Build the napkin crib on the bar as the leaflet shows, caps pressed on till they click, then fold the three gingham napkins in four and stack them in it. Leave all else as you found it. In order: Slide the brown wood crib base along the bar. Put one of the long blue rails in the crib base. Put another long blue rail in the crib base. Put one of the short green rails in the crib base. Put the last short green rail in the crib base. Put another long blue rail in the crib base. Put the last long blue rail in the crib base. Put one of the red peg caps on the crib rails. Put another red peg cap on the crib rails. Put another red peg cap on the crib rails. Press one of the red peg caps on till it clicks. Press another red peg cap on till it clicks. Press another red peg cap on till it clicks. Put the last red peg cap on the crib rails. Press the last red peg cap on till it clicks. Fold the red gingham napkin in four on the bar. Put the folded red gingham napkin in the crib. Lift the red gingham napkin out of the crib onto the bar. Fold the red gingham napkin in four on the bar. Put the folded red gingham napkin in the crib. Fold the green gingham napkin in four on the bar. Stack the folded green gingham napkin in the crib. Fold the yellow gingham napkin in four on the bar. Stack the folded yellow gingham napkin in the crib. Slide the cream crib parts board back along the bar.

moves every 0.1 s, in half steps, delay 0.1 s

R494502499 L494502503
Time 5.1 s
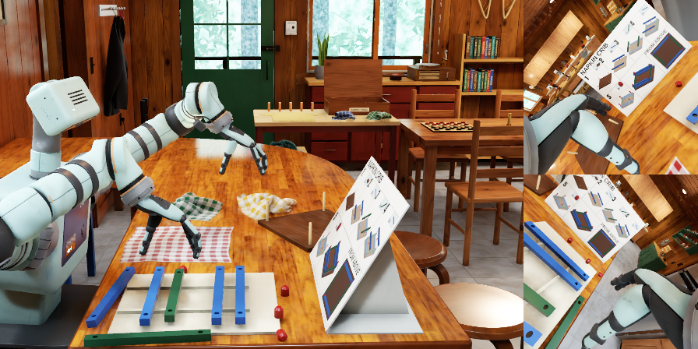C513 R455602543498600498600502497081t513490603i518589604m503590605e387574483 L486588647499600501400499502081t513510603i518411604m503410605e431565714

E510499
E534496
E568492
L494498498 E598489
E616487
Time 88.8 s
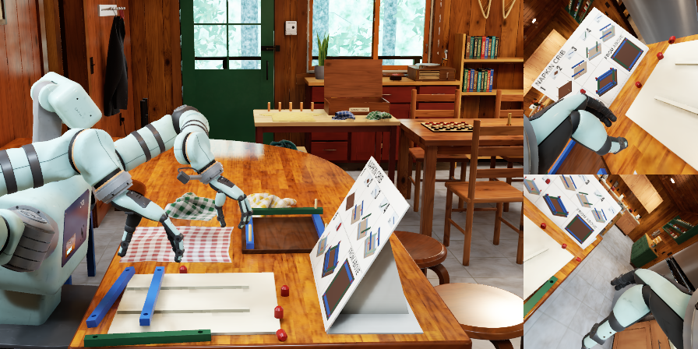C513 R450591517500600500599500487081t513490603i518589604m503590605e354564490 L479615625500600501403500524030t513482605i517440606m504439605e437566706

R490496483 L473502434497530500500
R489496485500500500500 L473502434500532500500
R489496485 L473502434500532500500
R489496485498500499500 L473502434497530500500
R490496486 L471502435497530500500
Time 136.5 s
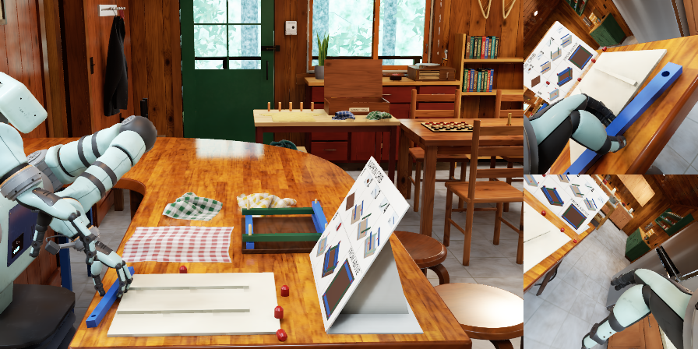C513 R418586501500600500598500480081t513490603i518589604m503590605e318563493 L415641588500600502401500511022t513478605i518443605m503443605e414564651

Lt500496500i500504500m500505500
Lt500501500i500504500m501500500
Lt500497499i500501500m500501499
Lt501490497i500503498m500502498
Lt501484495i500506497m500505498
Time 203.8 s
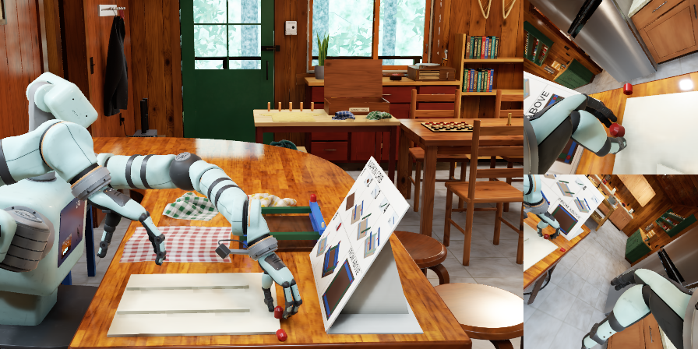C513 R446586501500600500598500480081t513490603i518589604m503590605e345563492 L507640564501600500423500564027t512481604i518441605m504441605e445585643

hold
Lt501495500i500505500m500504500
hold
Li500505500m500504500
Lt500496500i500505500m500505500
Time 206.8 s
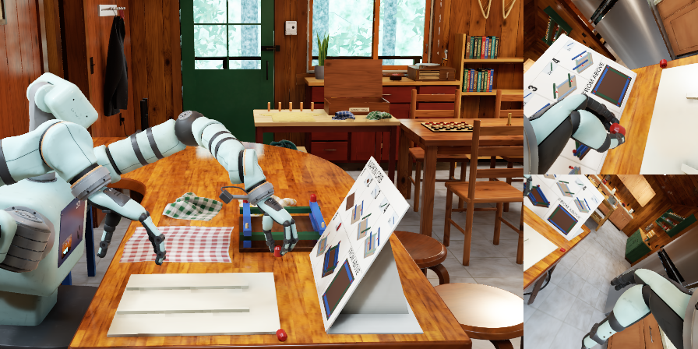C513 R446585501500600500598500480081t513490603i518589604m503590605e345564492 L508619601501600499413502549012t513475605i518450605m503451605e444564678

L504484584502488501500
L509486583503488500500
L515490585503486500500e506526519
L522494582500484500500e510528510
L526496580500484500500
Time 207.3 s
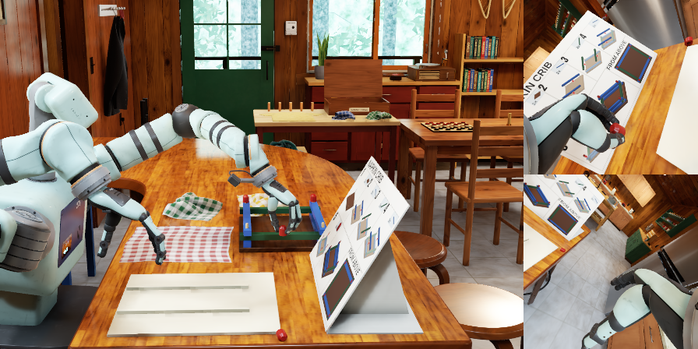C513 R446585501500600500598500480081t513490603i518589604m503590605e345564492 L511616624501600500408501538012t513475605i518450605m503451605e439563694

L526498580502486501500
L524500579502486501500
L524500579501486498500
L523502578501486498500
L521502574502486501500
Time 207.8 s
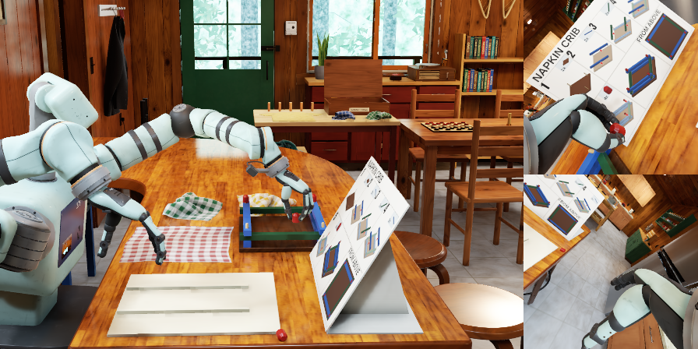C513 R446585501500600500598500480081t513490603i518589604m503590605e345564492 L520615646501600499403501525012t513475605i518450605m503451605e436565703

L522504568502488501500
L526510560502492501500
L527516542503496502500
L527528514503502502500
L516536492
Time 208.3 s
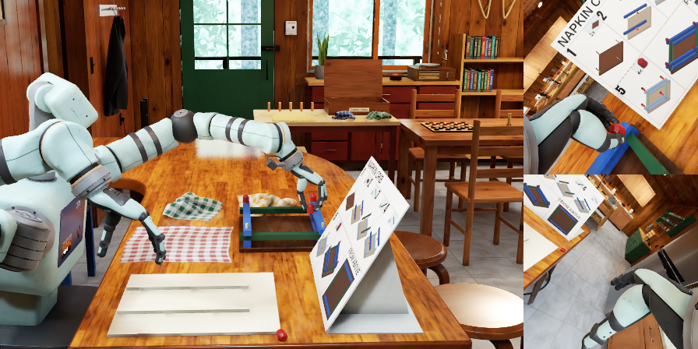C513 R446585501501600500598500480081t513490603i518589604m503590605e345564492 L531616665500600500401500513012t513475605i518450605m503451605e436570706

L498538482502508501500
L483530476
L474520471
hold
L471512469503512502500
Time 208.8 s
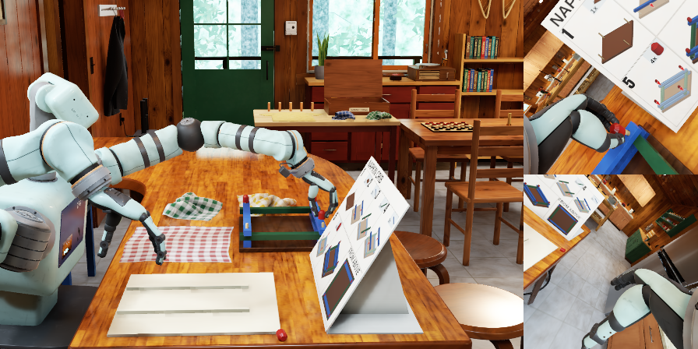C513 R446585501500600500598500480081t513490603i518589604m503590605e345564493 L537621668500600500401500511012t513475605i518450605m503451605e440574704

hold
L472514467
hold
hold
hold
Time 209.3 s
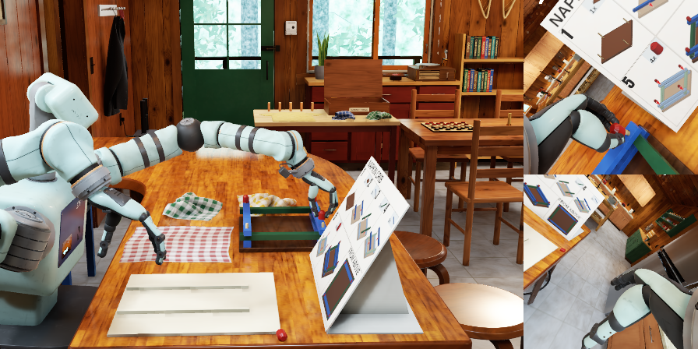C513 R446585501500600500598500480081t513490603i518589604m503590605e345564492 L537621668500600500401500511012t513475605i518450605m503451605e440574704

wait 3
L473514466
hold
L472512467
hold
hold
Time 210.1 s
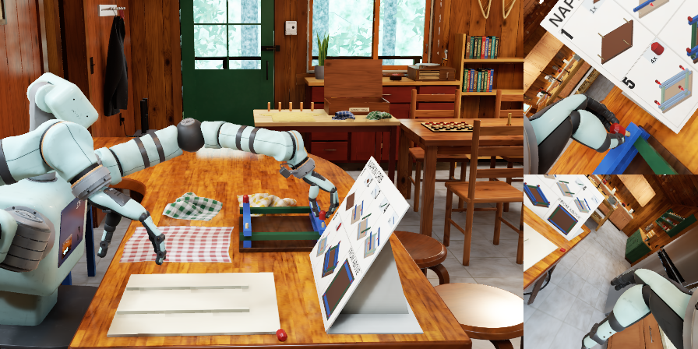C513 R446585501500600500598500480081t513490603i518589604m503590605e345564492 L538621668500600500401500511012t513475605i518450605m503451605e440574703

hold
L470516466
L470518466
L470520466e534532446
L469520468
L469518468
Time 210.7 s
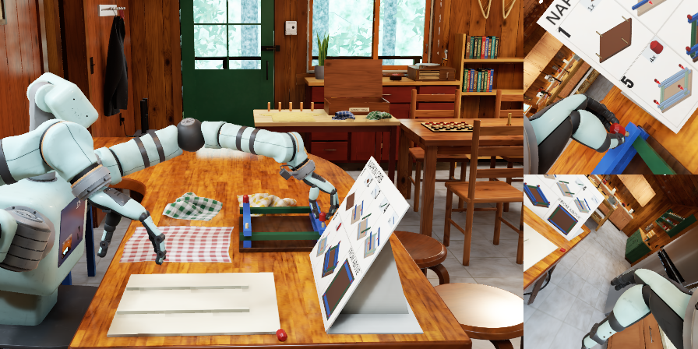C513 R446585501500600500598500480081t513490603i518589604m503590605e345564492 L538622668501600500401501511012t513475605i518450605m503451605e440574703

L469520468
L471520469
L471520469
L471520469
L471520469
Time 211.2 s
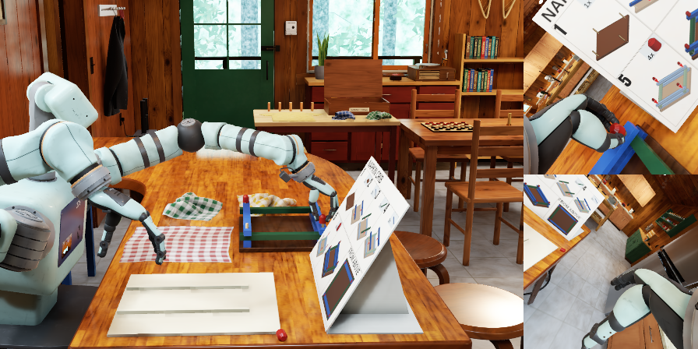C513 R446585501500600500598500480081t513490603i518589604m503590605e345564492 L538624668501600500401501511012t513475605i518450605m503451605e440574703

L469520471
L468520469
L468518469
L469518471
hold
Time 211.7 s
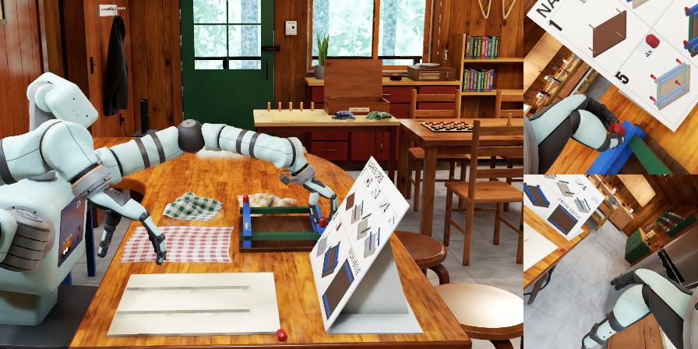C513 R446585501500600500598500480081t513490603i518589604m503590605e345564492 L538625668501600500401501512012t513475605i518449605m503451605e440575703

hold
hold
L469514468
Lt502496499i499505499
Lt501499500i500501500
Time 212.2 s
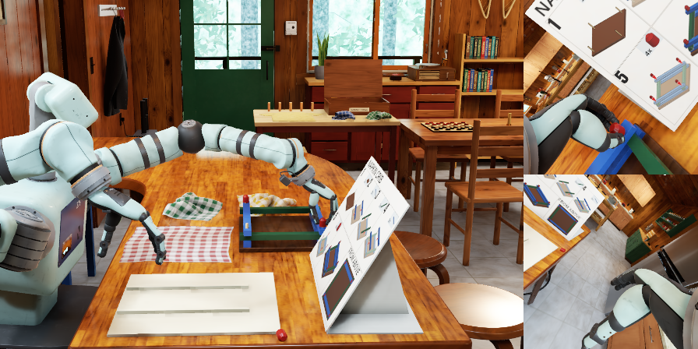C513 R446585501500600500598500480081t513490603i518589604m503590605e345564493 L538626668501600500401501512012t513474604i518449605m503451605e440575703

Lt500501500i500499500m500499500
Lt500502500m500498500
Lt500502500i500498500m500497500
Lt500503500i500498500m500497500
Lt500506500i500493500m500493500
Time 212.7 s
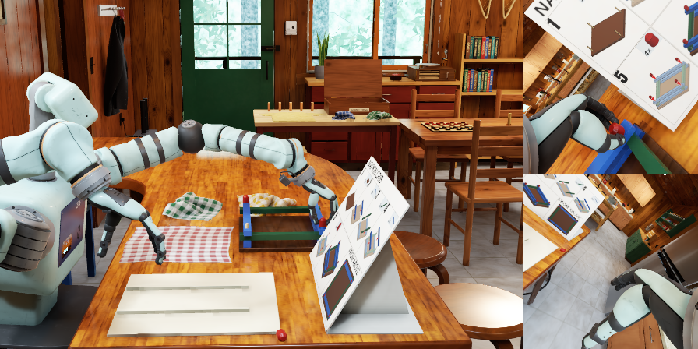C513 R446585501500600500598500480081t513490603i518589604m503590605e345564492 L538626668500600500401500512017t512477605i518447606m503448605e440575703

Lt500504500
hold
Li500499500m500498501
hold
hold
L471492469
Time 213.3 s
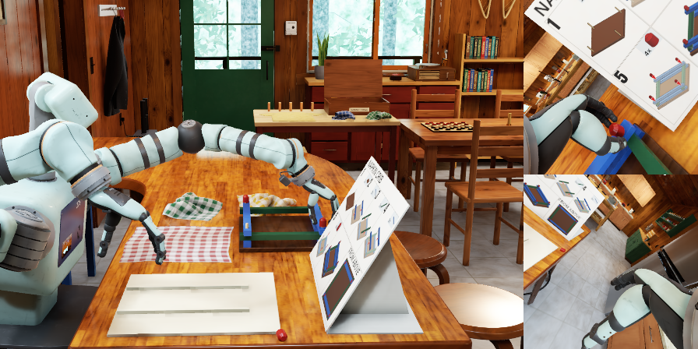C513 R446585501500600500598500480081t513490603i518589604m503590605e345564492 L538626668500600500401500512027t512481605i518441606m503441606e440575703

L469474471502510501500
L472472475499506494500
L474478478496504485500
L475488480494500478500
L478496486492498477500e511516488
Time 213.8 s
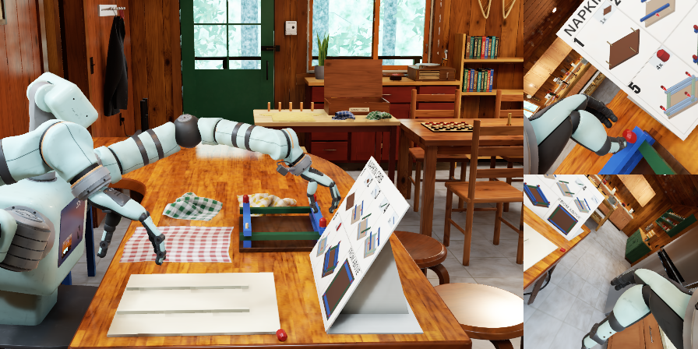C513 R446585501500600500598500480081t513490603i518589604m503590605e345564492 L538617668510599497401510508027t512481605i518441606m503441606e438572706

L480496490490496476500e513518489
L483496493490496476500e515518486
L485500497494496481500e520524482
L487500498497498488500e529524474
Le532526469
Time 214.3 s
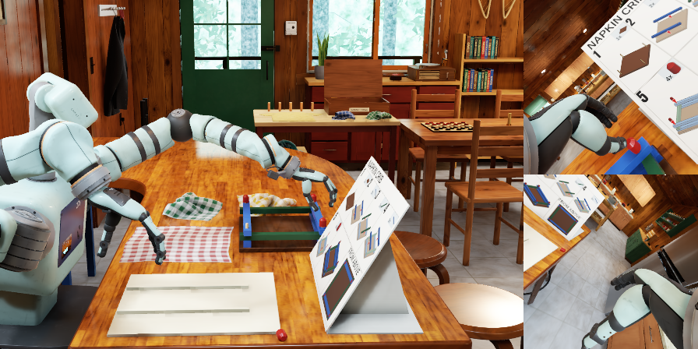C513 R446585501500600500598500480081t513490603i518589604m503590605e345564492 L538615668531594491405532501027t512481605i518441606m503441606e432569712

hold
L490504500500498500500
hold
hold
hold
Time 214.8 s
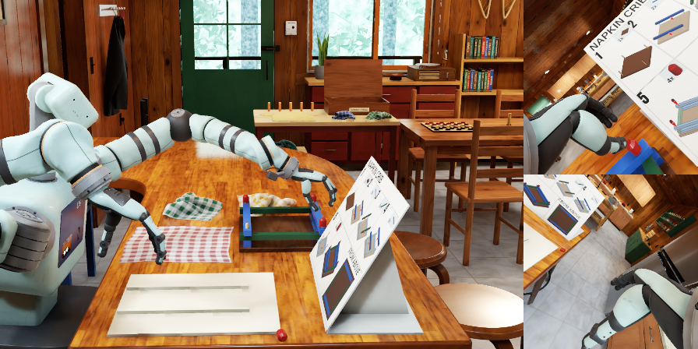C513 R446585501500600500598500480081t513490603i518589604m503590605e345564492 L537615668533594490406533500027t512481605i518441606m503441606e432569713

hold
hold
L490506500
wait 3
Lt504498500i500496500m500499500
Lt524486498i500485500m500490502
Lt540470487i502459492m500470503
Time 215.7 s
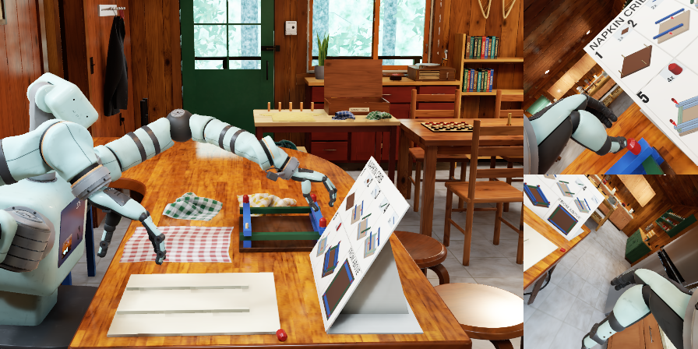C513 R446585501500600500598500480081t513490603i518589604m503590605e345564492 L538615668533594490406533500028t515480605i518439606m503441606e432570713

Lt540455473i503450483m500446492
Lt518448463i504457477m500447483
Lt495457467
Lt487473479i501490490m500485489
Lt494491492i499499499m500496497
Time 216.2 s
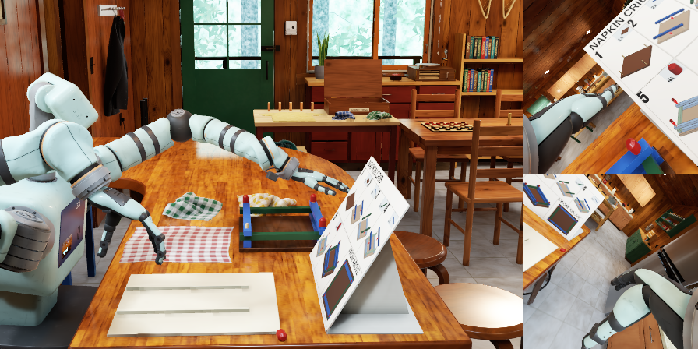C513 R446585501500600500598500480081t513490603i518589604m503590605e345564492 L538615668533594490406533500025t554419567i522384587m503379593e432570713

Lt497504503i495517513m500518510
Lt495518511i492545523m500558512
Lt486529511i494566518m501581484
Lt476537503i497560506m502564461
Lt476533497i501539498m501530461
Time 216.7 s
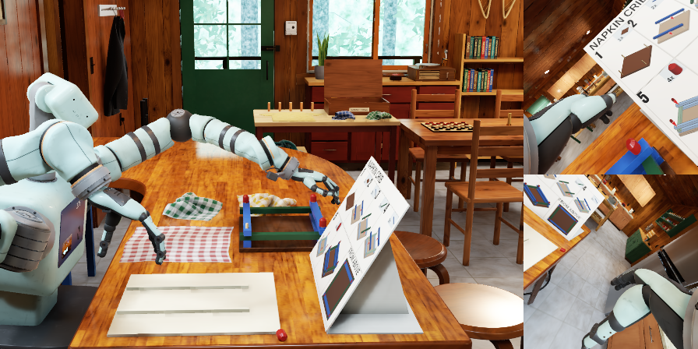C513 R446585501500600500598500480081t513490603i518589604m503590605e345564492 L538615668533594490406533500000t540434574i514434608m504448594e432570713

Lt483520496i501516497
Lt491510497i500504499m501501493
hold
L489510502t498502499
L486520502t499501499i500502499
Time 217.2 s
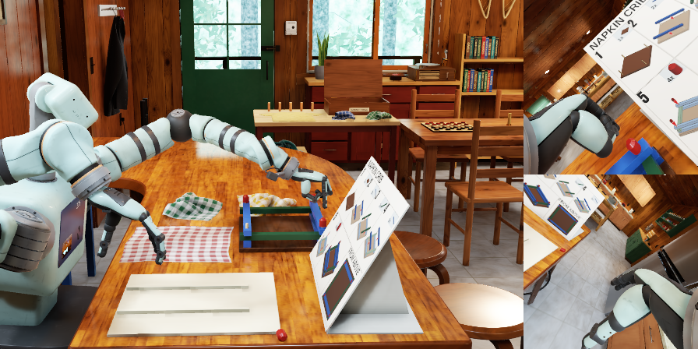C513 R446585501500600500598500480081t513490603i518589604m503590605e345564492 L538615668533594490406533501000t519461570i514458605m505463563e432570713

L486528502t499501499
L488532503t499501498
L489524502
hold
L490506500
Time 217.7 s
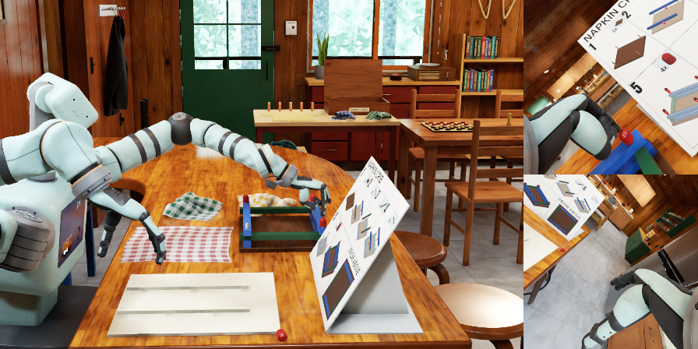C513 R446585501500600500598500480081t513490603i518589604m503590605e345564492 L537621668533594490406533501000t518463568i514460604m506463563e432572714

hold
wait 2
L490508500
hold
L490508500
L490508500
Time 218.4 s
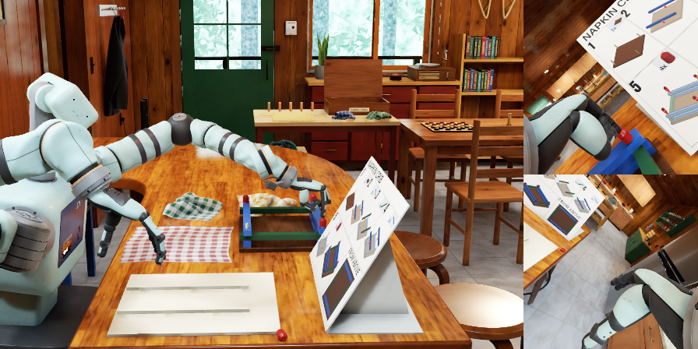C513 R446585501500600500598500480081t513490603i518589604m503590605e345564492 L537621668533594490406533501000t518463567i514460604m506463563e432573714

L490510500
L490510500
L490510500i500497501
L492512501
L492514501
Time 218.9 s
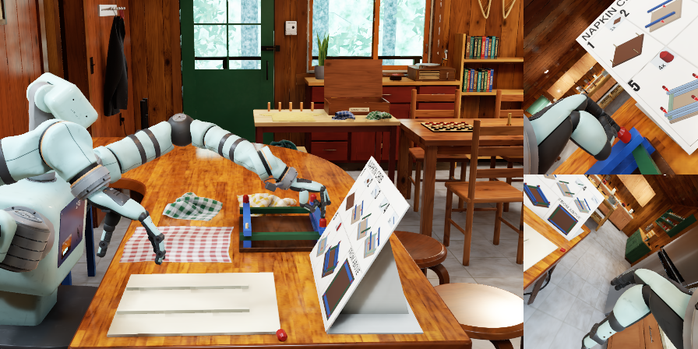C513 R446585501501600500598500480081t513490603i518589604m503590605e345564492 L537622668533594490406533501000t518463567i514458605m506463563e432573714

L492516501i500503499
L492516501i500505499
L492518501
L492518501
L492520501
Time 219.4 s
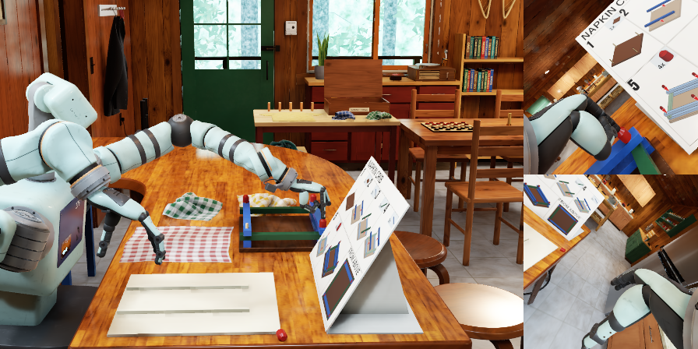C513 R446585501501600500598500480081t513490603i518589604m503590605e345564492 L537622668534594490406534501000t518463567i514458605m506463563e433574714

L492522501i501504498
L492524501i501505498
L493526503i501505498
L493528503i501506498
L493530503i501507498
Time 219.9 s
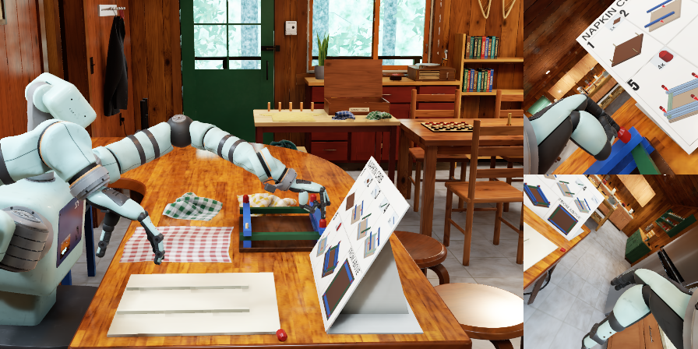C513 R445585501501600500598499480081t513490603i518589604m503590605e346564492 L537623668534593490406535501000t518463567i514457605m506463563e433574714

R500502500 L496510502500500503500
Li501508497
L494510501
hold
hold
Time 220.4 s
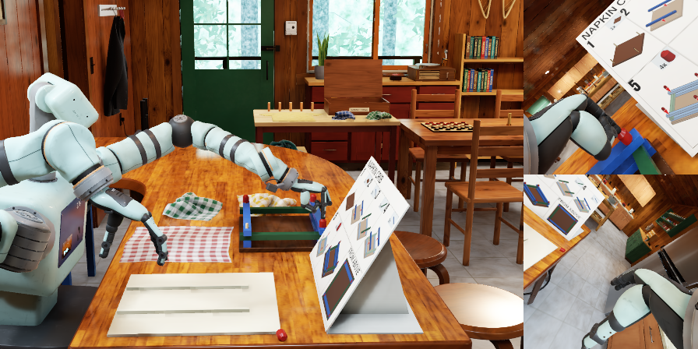C513 R447586501500600500598500480081t513490603i518589604m503590605e346564492 L537622668534593490406534501000t518463567i515461604m506463563e433574714

hold
L489490502500500503500
L489470509
L488472541500494503500i500499500
L486486574500490503500i500497501
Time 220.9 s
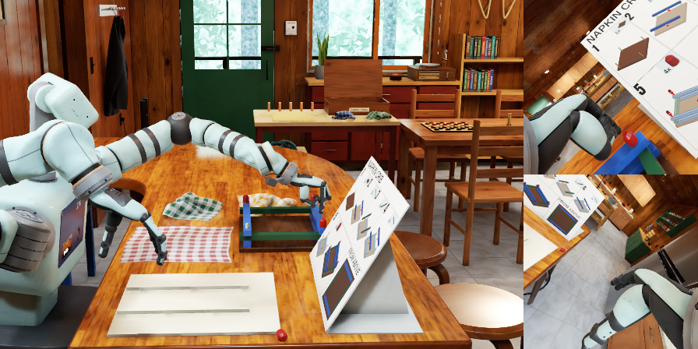C513 R446586501500600500598500480081t513490603i518589604m503590605e345564492 L537618670533594490406533500000t518463567i515464603m506463563e432572715

L484498587502488501500i500498501
L484504590502488501500
L487504589500488503500
L487502589500488503500i499498501
R494502498 L486502588502488501500e521520488
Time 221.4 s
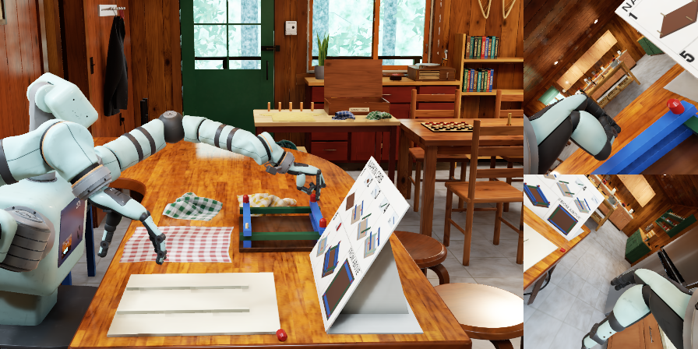C513 R446585501500600500598500480081t513490603i518589604m503590605e345564492 L536617694533594494406532490000t518463567i515462604m506463563e424573723

L487500587500488500500e526520484
L487500587500486500500e530522482
L485502585502486501500
L486506574502490501500
L488512558502492501500
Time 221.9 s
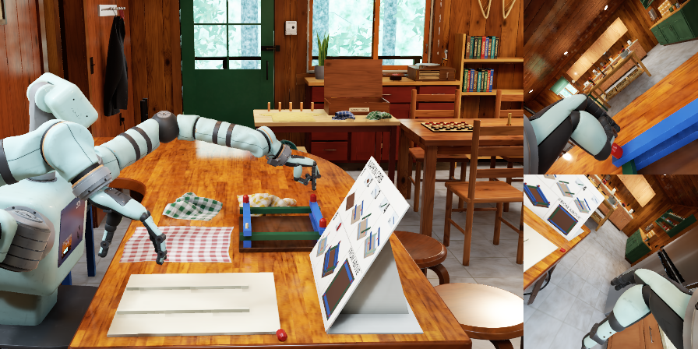C513 R446585501501600500598500480081t513490603i518589604m503590605e345564492 L534616719533594497407532479000t518463567i514460605m506463563e419574728

L489520532
L490522507
L491516496
hold
hold
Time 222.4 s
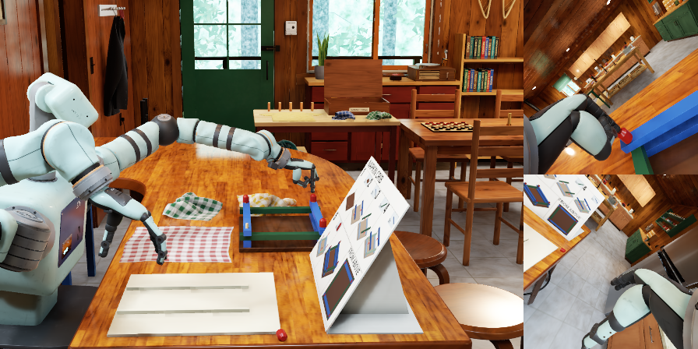C513 R446586501500600500598500480081t513490603i518589604m503590605e346564492 L534621725533595499408531477000t518463567i514460605m506463563e418576730

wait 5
L491502496
L492504494
L492506494
L491508496
L490506497
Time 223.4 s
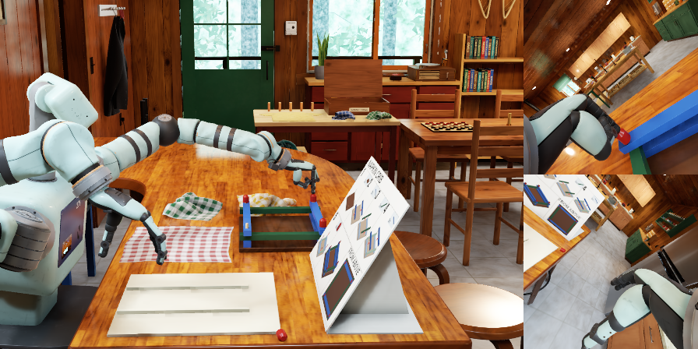C513 R446586501500600500598500480081t513490603i518589604m503590605e345564492 L534621725533595499408531477000t518463567i514460605m506463563e418576729

L490506497
L490506497
L490508497
L490510497
L490512497
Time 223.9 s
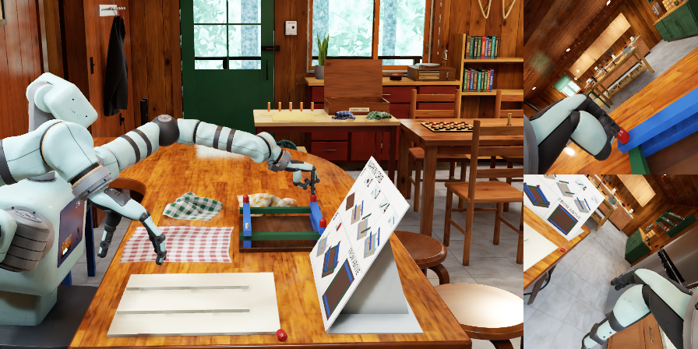C513 R446586501501600500598500480081t513490603i518589604m503590605e346564492 L534622725533594499408532477000t518463567i514459605m506463563e418577729

L491514499
Li500502499
L491514499
L491518499
L491520499i500501500
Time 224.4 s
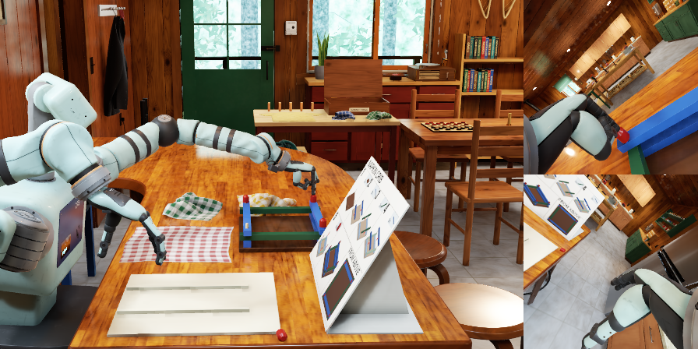C513 R446586501501600500598500480081t513490603i518589604m503590605e346564492 L534622725533594499408532477000t518463567i514458605m506463563e419577729

L491522499i501503499
L493524500i501504499
Li501504499
R502502501 L496508499500500500500
L496508499500500503500i501505498
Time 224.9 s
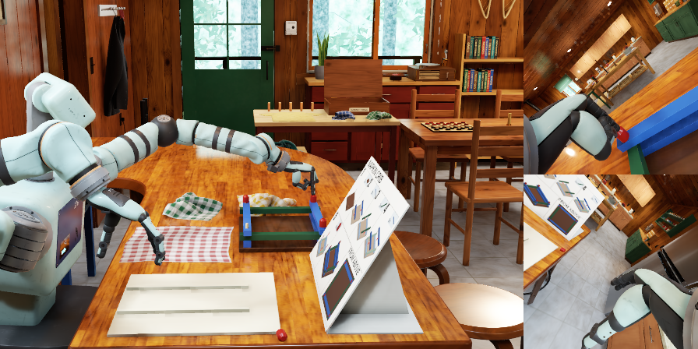C513 R446586500501600500598499480081t513490603i518589604m503590605e346564492 L534622725534594499408533477000t518463567i514458605m506463563e419577729

hold
Li500503499
Li500502499
hold
L490508497
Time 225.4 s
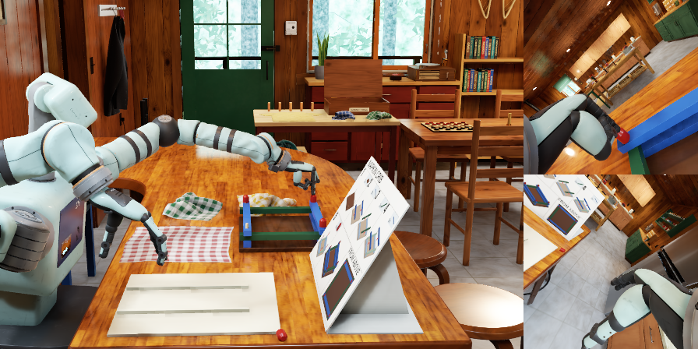C513 R446586501501600500598500480081t513490603i518589604m503590605e346564492 L534622725533594499408532477000t518463567i515460604m506463563e419577729

L490494497
L487476498
L465468497i499498501
L435478495500504500500i499496501
L416488496500506500500
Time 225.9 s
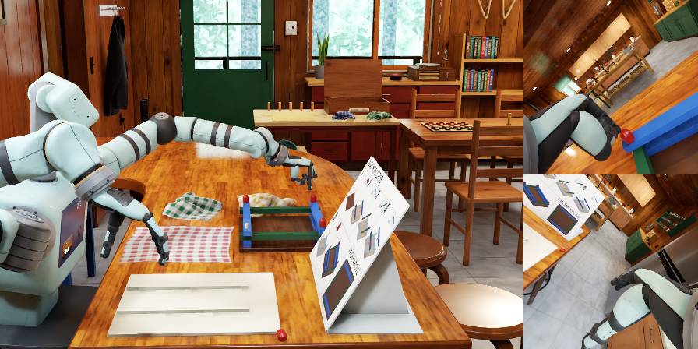C513 R447586501500600500598500480081t513490603i518589604m503590605e346564492 L531618725533594498408532477000t518463567i515462604m506463563e416575731

L411496500500508500500i500499500
L414500500500508500500i500499501
L415504498500508500500
L415504498499508502500
L415502498499508502500
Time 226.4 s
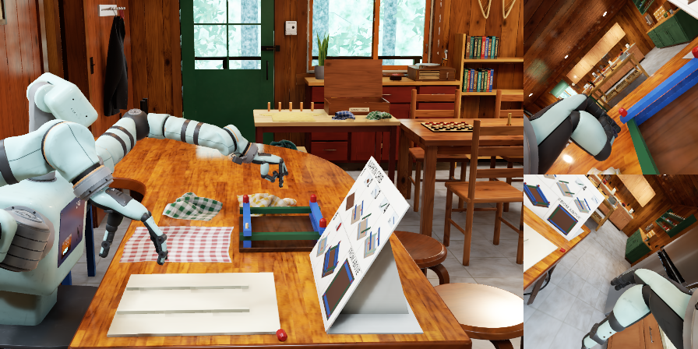C513 R447586501500600500598500480081t513490603i518589604m503590605e346564492 L509616724534594497407533484000t518463567i515461604m506463563e395575740

L414500500500508500500
L414502500500508500500
L422506498499508502500
L437512499499506502500
L460518501
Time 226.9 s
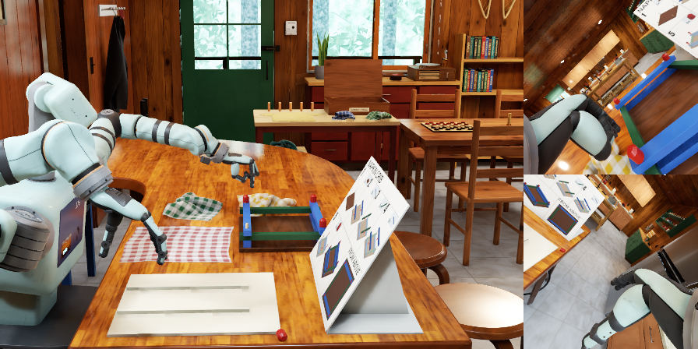C513 R446586501500600500598500480081t513490603i518589604m503590605e346564492 L488617723534594494406534491000t518463567i515460604m506463563e374576743

L482522502499502502500
L492518501
L494510501
hold
hold
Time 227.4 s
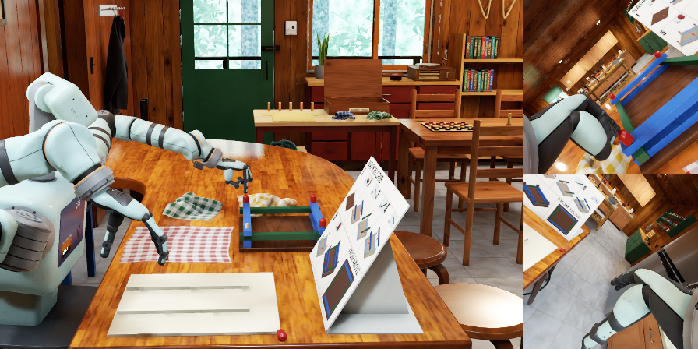C513 R447586501500600500598500480081t513490603i518589604m503590605e346564492 L485621723534594494406533492000t518463567i515460604m506463563e370577743

hold
hold
L496500502
L496500505
hold
hold
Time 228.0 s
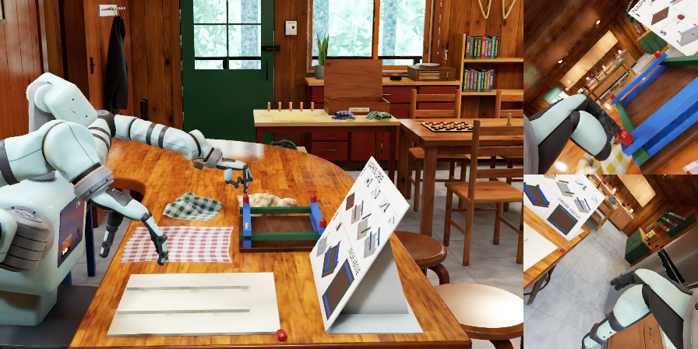C513 R447586501500600500598500480081t513490603i518589604m503590605e346564492 L485621724534594494406533492000t518463567i515460604m506463563e370577743

hold
L494502498
L494506498
L496506499
L494506501
L494506501
